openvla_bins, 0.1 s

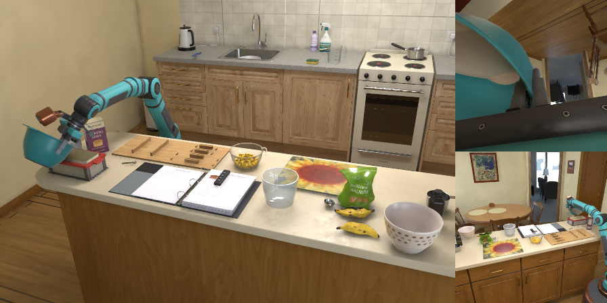R -726 -3 1812, -55 83 -2, 67 43 -60, 5. Base. Camera 1851, -4 -90 -44

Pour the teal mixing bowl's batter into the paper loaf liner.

128 128 128 126 127 130 0 128 128 128
